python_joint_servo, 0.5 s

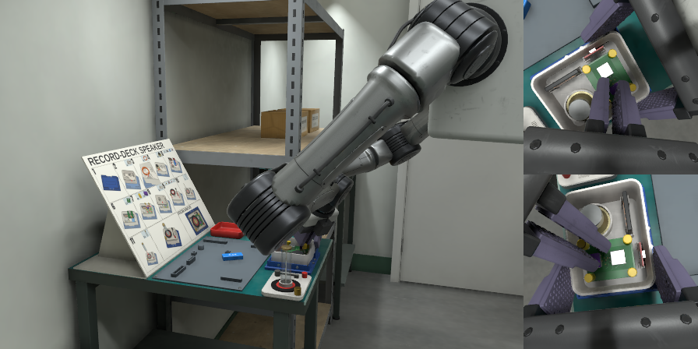R joints 49 23 -84 89 88 -51 -59, 416 37 43, -23 63 -74, 94 34 0, 87. L joints 37 33 -83 120 10 -77 66, 388 59 61, 51 -19 -84, -35 -94 0, 8. Torso joints 432. Base. Camera -149 964 410, 58 -79 -18, -81 -59 1
right.servo_j([0.854, 0.406, -1.471, 1.547, 1.543, -0.888, -1.030])
right.gripper.move(0.087)
left.servo_j([0.638, 0.578, -1.444, 2.091, 0.181, -1.337, 1.153])
left.gripper.move(0.008)
torso.move(0.432)
base.move(0.000, 0.000, 0.000)

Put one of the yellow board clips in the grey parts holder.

right.servo_j([0.850, 0.400, -1.475, 1.535, 1.537, -0.884, -1.033])
right.gripper.move(0.081)
left.servo_j([0.727, 0.648, -1.435, 2.122, 0.308, -1.266, 1.052])
left.gripper.move(0.000)
torso.move(0.431)
